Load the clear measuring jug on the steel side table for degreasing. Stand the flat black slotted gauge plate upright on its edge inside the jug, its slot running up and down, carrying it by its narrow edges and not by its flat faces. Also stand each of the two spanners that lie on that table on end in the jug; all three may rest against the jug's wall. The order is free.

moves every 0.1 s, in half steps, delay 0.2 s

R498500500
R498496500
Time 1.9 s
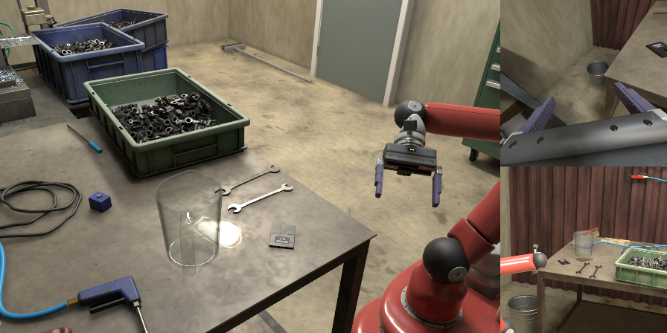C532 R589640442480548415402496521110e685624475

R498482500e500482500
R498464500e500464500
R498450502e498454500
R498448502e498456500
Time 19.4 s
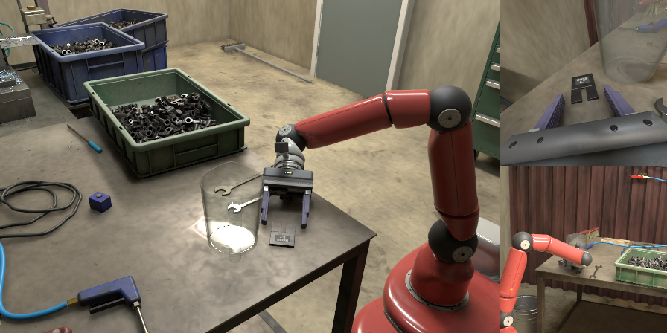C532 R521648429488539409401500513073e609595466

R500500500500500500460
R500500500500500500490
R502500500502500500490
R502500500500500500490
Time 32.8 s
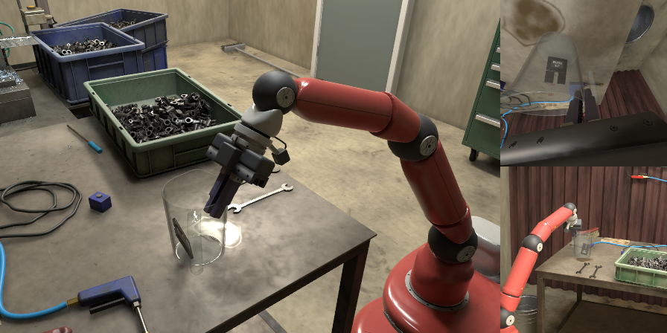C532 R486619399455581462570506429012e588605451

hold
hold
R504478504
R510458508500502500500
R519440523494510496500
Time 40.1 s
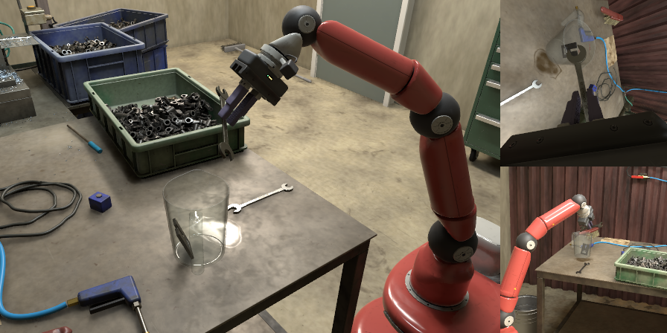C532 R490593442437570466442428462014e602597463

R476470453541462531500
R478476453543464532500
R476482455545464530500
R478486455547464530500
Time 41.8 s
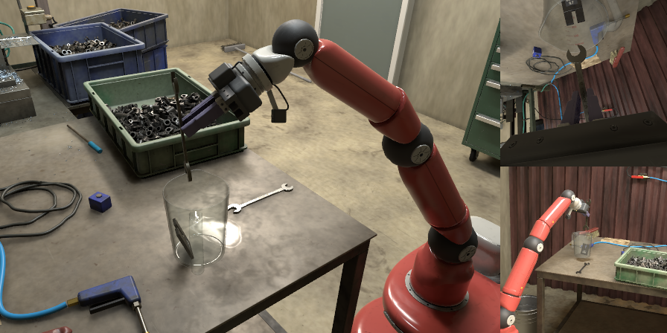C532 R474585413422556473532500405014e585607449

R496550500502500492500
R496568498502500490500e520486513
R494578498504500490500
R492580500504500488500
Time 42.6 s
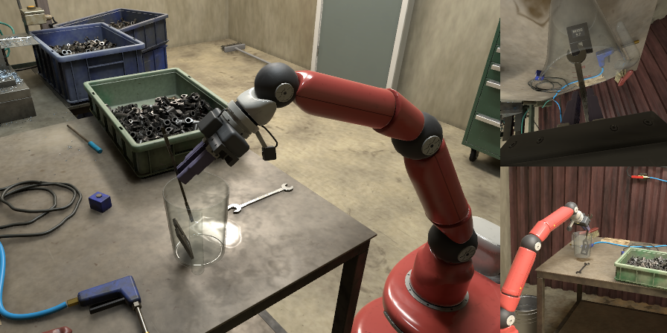C532 R471610412429566476532500405014e590604451

R496544500502500494500
R498534500502500496500
R500522500502500496500
R500512500
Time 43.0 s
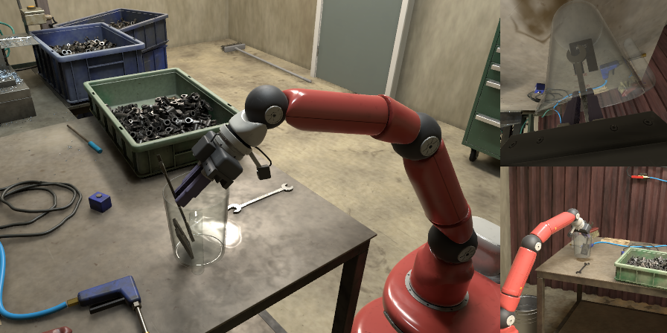C532 R470621412433571477532500405014e589604451

hold
R502500502
hold
hold
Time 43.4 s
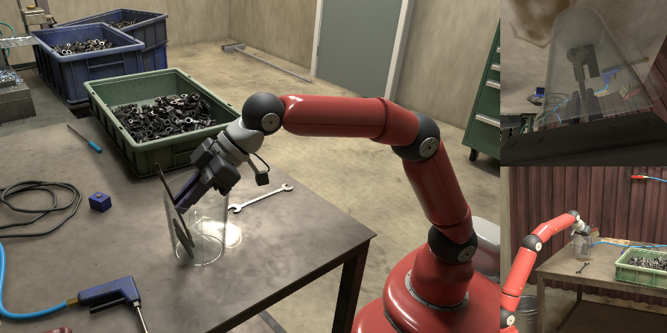C532 R469624412434572478532500405014e589605451

R502498500500500500510
R502498500500500500505
hold
hold
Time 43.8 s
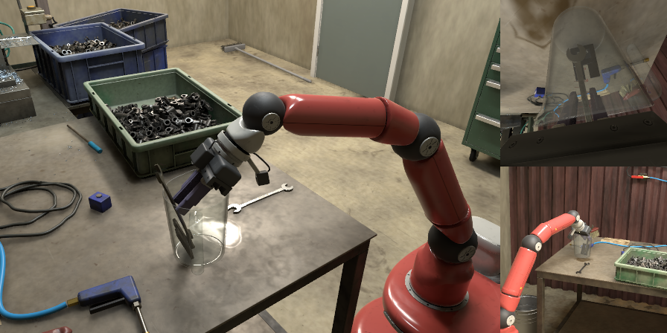C532 R470624412434572478532500405023e589605451

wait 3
R512484504498500504500
R526464511496500510500
R545436518492502514500
R555422524485508515500
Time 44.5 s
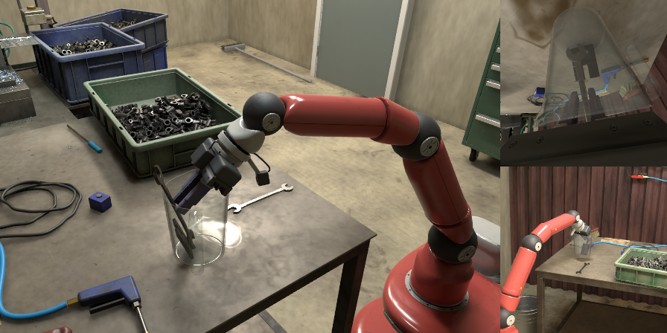C532 R470624412434572478532500405019e590604451

R553434532472522503500
R547458538458534489516
R537480537453540478500
R533488537451542476500
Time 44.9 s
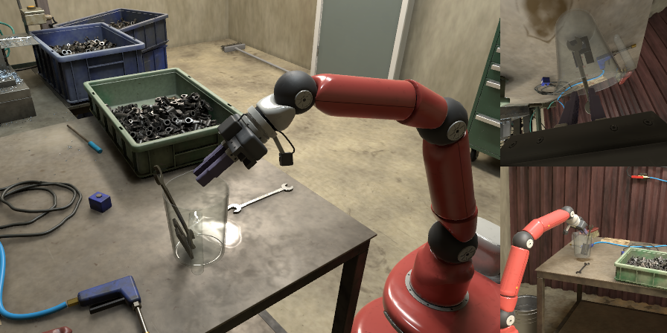C532 R481610417426563475525490404019e604597456

R531496539453544474500
R531500537455544474500
R531504535455544474500
R529512537455544474500
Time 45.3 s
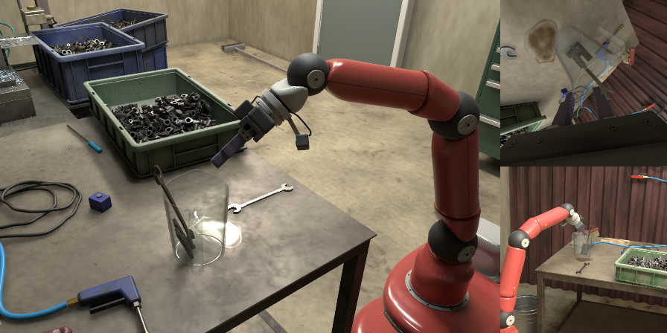C532 R487607425430566474491456411035e610595458

R531518537455544472500
R531520537457544472500
R531524537459546473500
R531528537459546473500
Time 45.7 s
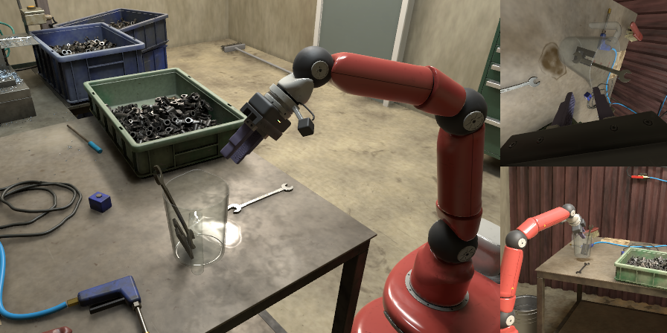C532 R493609431434570474460437433035e614594460

R533530537461548471500
R533530537461548471500
R531532537463548471500
R531532537463548473500
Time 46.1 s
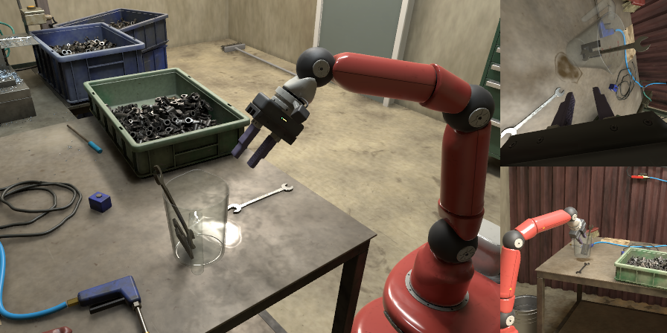C532 R500615440441576473427436478035e619593462

R533532537465550473500
R533532539465552471500
R531532537467552471500
R529534537469552471500
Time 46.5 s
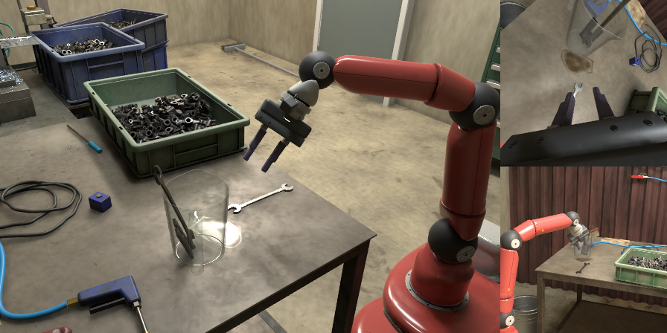C532 R505621446447580472415450517035e623592464

R529538533469550471500
R527544531471550471500
R519552525477542475500
R507556514483532481500
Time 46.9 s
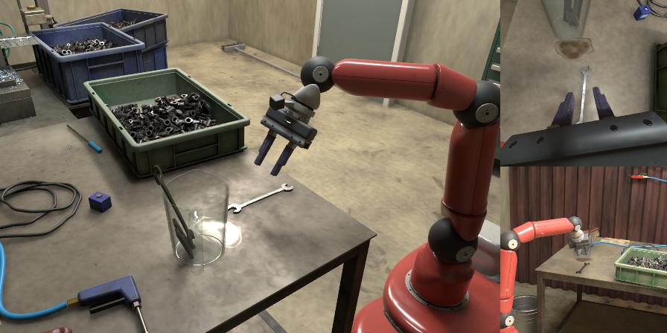C532 R512629454454584471422477558035e625592465

R500550504490518490500
R496536500
R498518498
R500506500500500500500
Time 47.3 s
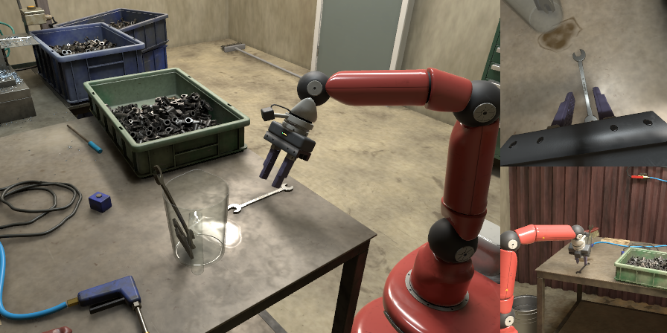C532 R514640458460587470439499580035e624592466

hold
hold
R498504500
R496512498
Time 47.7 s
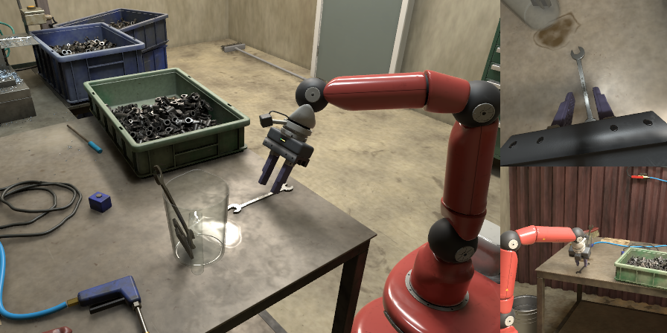C532 R514644458460587470440500580035e624592465

R496518498
R496520498
R496516500
R498510500
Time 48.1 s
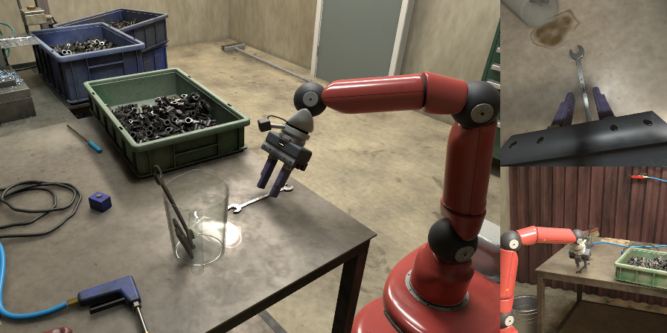C532 R513647458460587470440500580035e623592465

hold
hold
R502498500502500500465
hold
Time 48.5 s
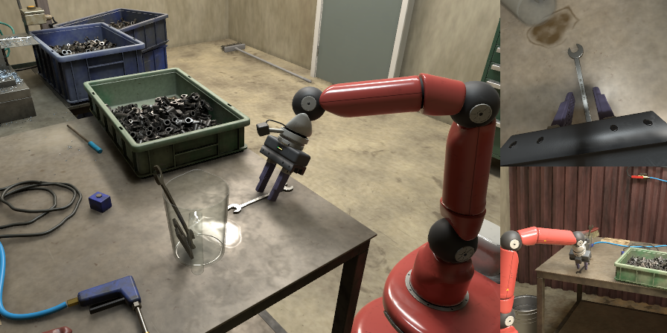C532 R512649458460587470440500580035e622592465

hold
hold
hold
hold
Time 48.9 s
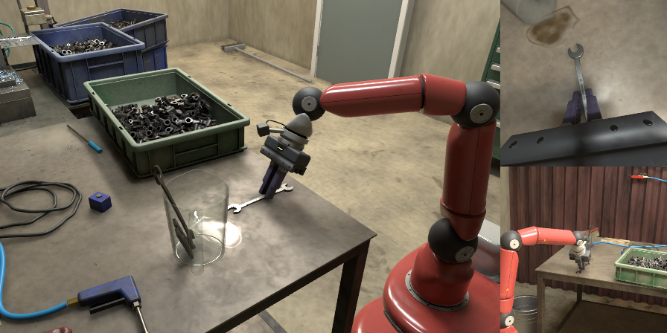C532 R512649457460587471440499580011e622592465

R502484502498500502500
R502466500
R500438496506494506500
R498414490514486512500
R499400484525474521500
R497400478533466527500
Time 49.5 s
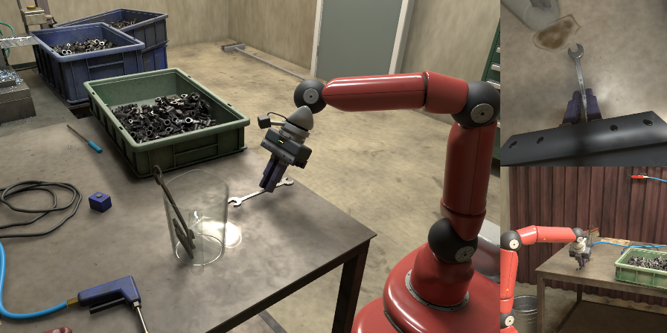C532 R512642457459586471439498579011e623592465

R493404474539464529500
R489408472541464527500
R485412469545464526500
R481416465547464526500
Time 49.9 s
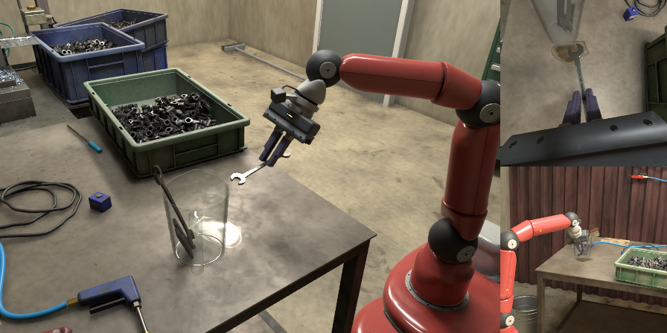C532 R511622453449584480426470560011e626592465

R477420463549464526500
R475424463549464524500
R469430461551466522500
R467436459553468518500
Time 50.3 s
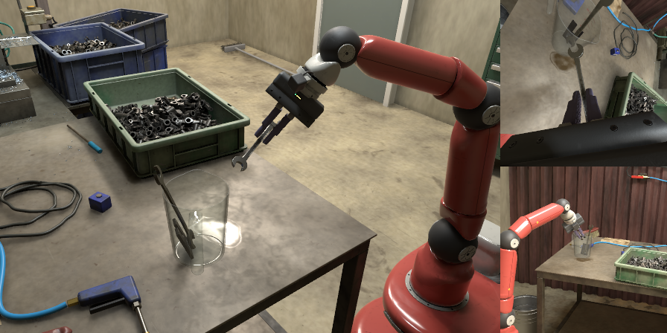C532 R508604445437578493423440524011e623592462

R466446457557468516500
R464456457558470514500
R464464457560470510500
R462472457562472506500
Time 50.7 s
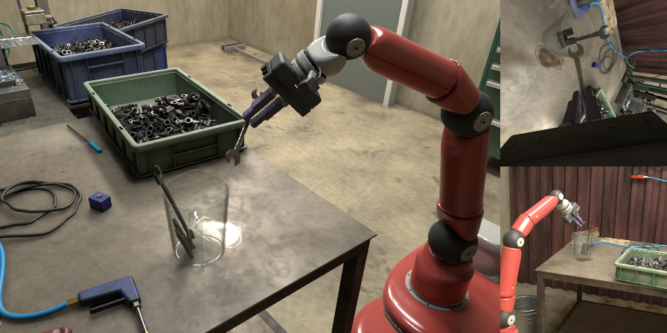C532 R501591436428569505432430479011e615594457

R462482457562474504500
R464488457562476502500
R463492459564476498500
R463496461564478496500
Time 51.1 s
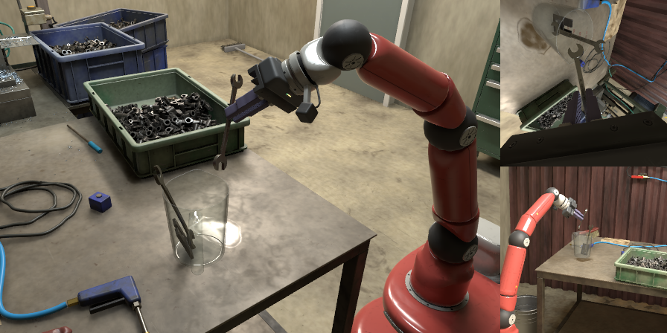C532 R493585426422559518444446437011e604598448

R467502465556482494500
R475504471548486494500
R483502479534490495500
R488502488522494497500
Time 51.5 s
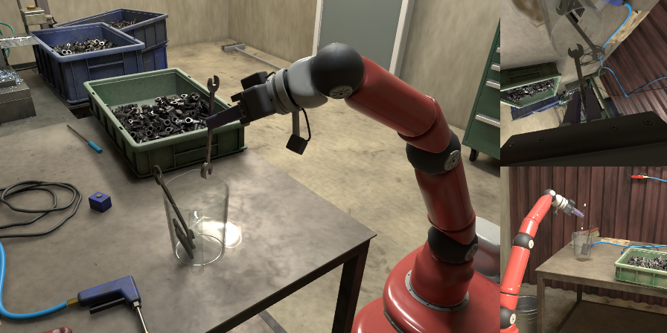C532 R485584417419550530456482412011e593606437

hold
hold
R502498504500500502500
hold
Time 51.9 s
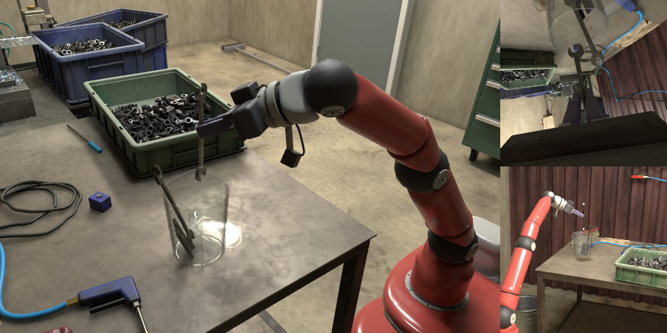C532 R482585414419546535460500408011e587611431

hold
R498512504498500496500
R494530506496498492500
R488552510494498486500
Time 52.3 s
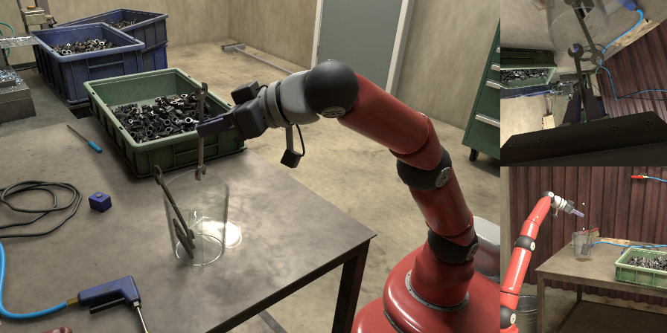C532 R482585414418546535460499408011e588611432

R484568511491500482500
R482578511491500478500
R482580511491500478500
R484578511491500480500
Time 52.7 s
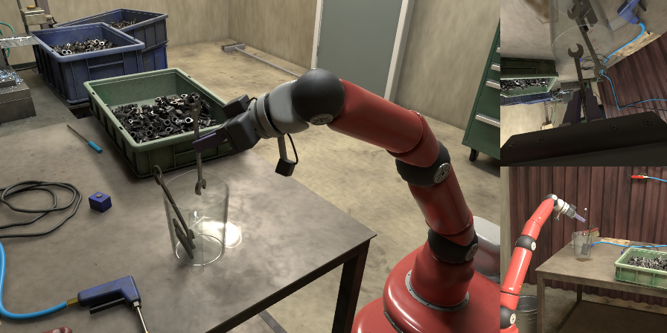C532 R480595415423554533461500408011e588610434

R486576509491500480500
R488568508493500482500
R490558508493500484500
R492546508494500488500
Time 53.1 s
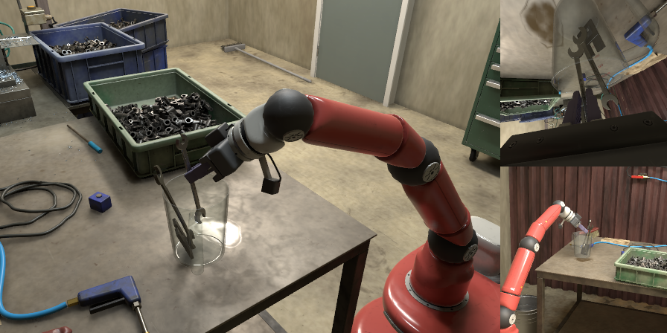C532 R476610417431566530461500408011e584611437

R494536506494500492500
R496524504496500494500
R498512504
R500506500
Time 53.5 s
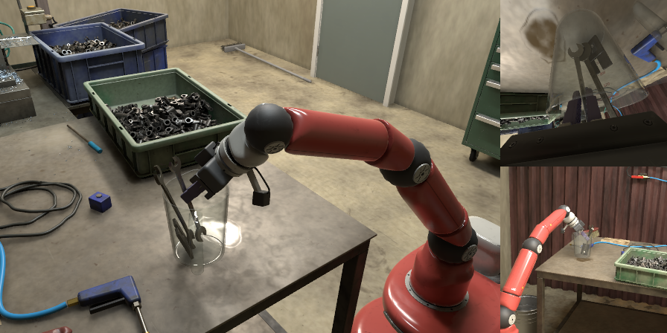C532 R473623418439575526461500408011e581613438

hold
R502498502
hold
R502498502500500500510
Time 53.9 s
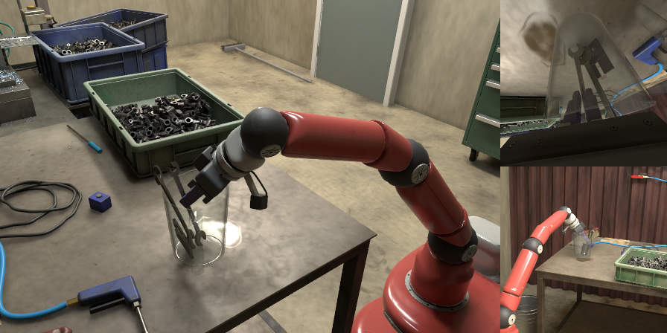C532 R473625418440576525461500408011e581613439

R502498502500500500505
hold
hold
hold
R506492498500500502500
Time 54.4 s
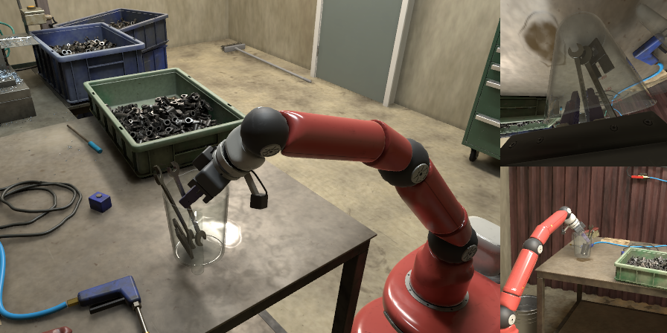C532 R473625418440576525461500408016e581613439

R512480496502500504500
R524462493504500508500
R532448489506500512500e532476503
R547434482505500516500e542470501
R559432476506500514500
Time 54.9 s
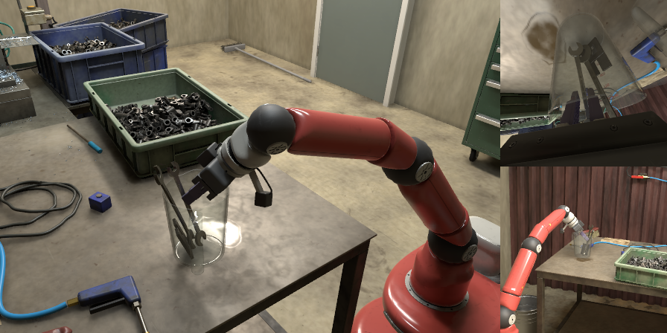C532 R475621417438574526461500408016e583611438

R573442469506500510500
R579456467504500506540
R575470469502500504540
R563478476500500502540
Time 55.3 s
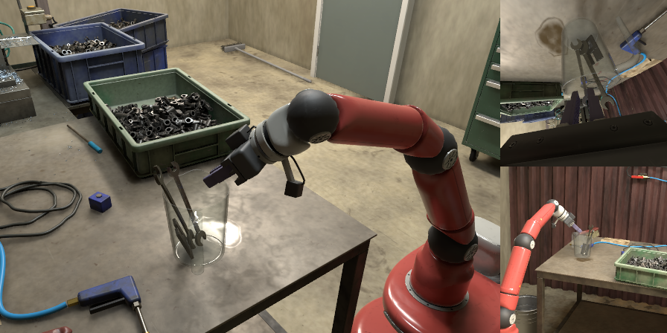C532 R487608412431566529461500408016e594605439

R545486484500500500540
R526492491500500498540
R512498496500500498540
R504498502498500500534
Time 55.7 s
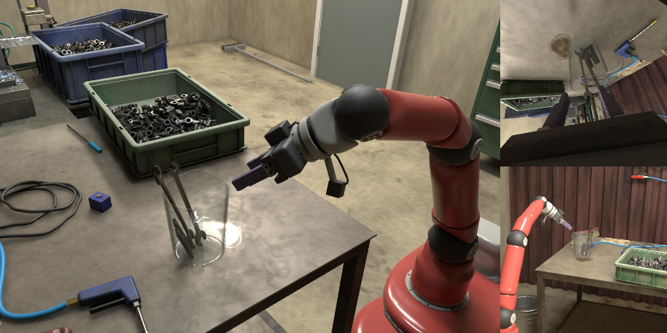C532 R501603406430565530461500408061e604600440

hold
R500498504500500500500
R500500502
hold
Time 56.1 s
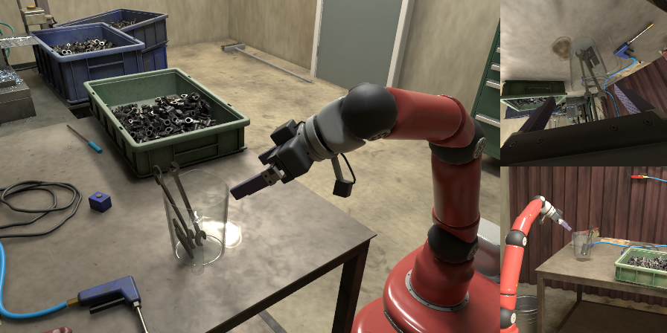C532 R502603405430565529461500408110e604600440

hold
hold
hold
hold
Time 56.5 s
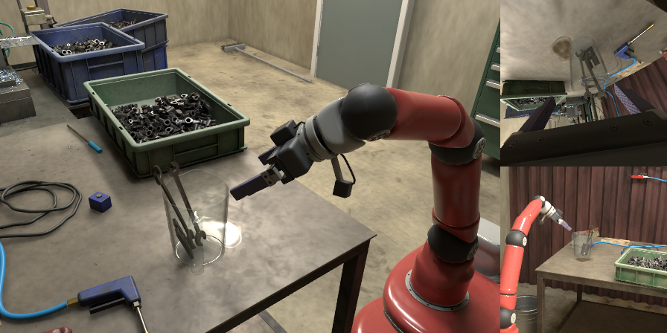C532 R502603405430565530461500408110e604600440

hold
hold
hold
hold
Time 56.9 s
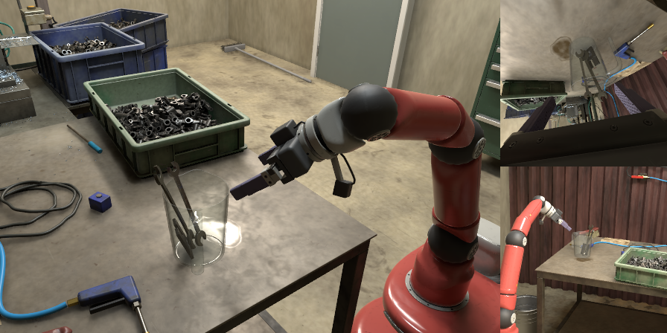C532 R502603405430565530461500408110e604600440

hold
hold
hold
hold
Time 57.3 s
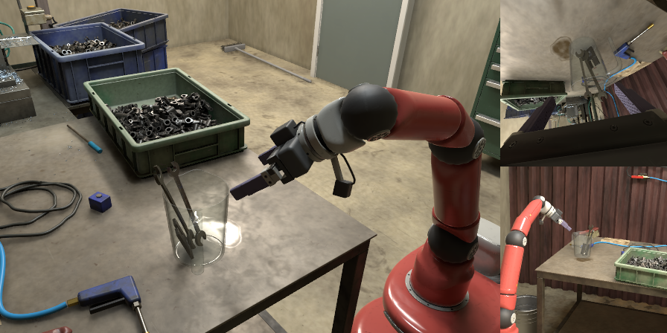C532 R502603405430565530461500408110e604600440

done
